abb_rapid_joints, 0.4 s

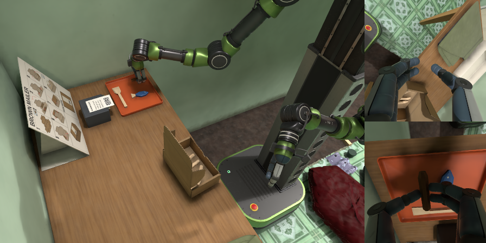R joints 28 26 72 -33 -78 -119, 562 -543 59, 0 2 -100, -3 100 2, 12, tips 0 -15 128, 12 14 130, -12 14 130. L joints -20 -26 141 -54 -76 -126, 386 255 177, 32 27 -91, 69 58 42, 23, tips 0 21 146, 12 -20 147, -12 -20 147. Torso joints 652. Base. Camera 915 513 1019, -34 -56 -76, -88 46 5
T_ROB_R: MoveAbsJ [28.2,25.9,72.5,-33.4,-78.4,-118.9], vmax, fine, tool0;
T_ROB_R: g_MoveTo 11.9;
T_ROB_R: Set_thumb [0.0,-15.2,128.4];
T_ROB_R: Set_index [11.5,13.7,130.2];
T_ROB_R: Set_middle [-11.5,13.9,130.1];
T_ROB_L: MoveAbsJ [-20.0,-26.3,141.0,-53.9,-76.4,-125.8], vmax, fine, tool0;
T_ROB_L: g_MoveTo 23.1;
T_ROB_L: Set_thumb [0.0,20.6,145.7];
T_ROB_L: Set_index [11.5,-19.5,146.8];
T_ROB_L: Set_middle [-11.5,-19.5,146.6];
Set_torso [651.6];
Set_base [0.0,0.0,0.0];

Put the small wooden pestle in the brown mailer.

T_ROB_R: MoveAbsJ [18.4,15.9,89.5,-32.7,-88.7,-118.1], vmax, fine, tool0;
T_ROB_R: g_MoveTo 0.0;
T_ROB_R: Set_thumb [0.0,-11.7,127.0];
T_ROB_R: Set_index [11.5,9.9,128.3];
T_ROB_R: Set_middle [-11.5,10.1,128.2];
T_ROB_L: MoveAbsJ [-20.0,-26.3,141.0,-53.9,-76.3,-125.8], vmax, fine, tool0;
T_ROB_L: g_MoveTo 23.2;
T_ROB_L: Set_thumb [0.0,20.4,145.7];
T_ROB_L: Set_index [11.5,-20.2,146.8];
T_ROB_L: Set_middle [-11.5,-20.1,146.6];
Set_base [0.0,-0.2,0.0];
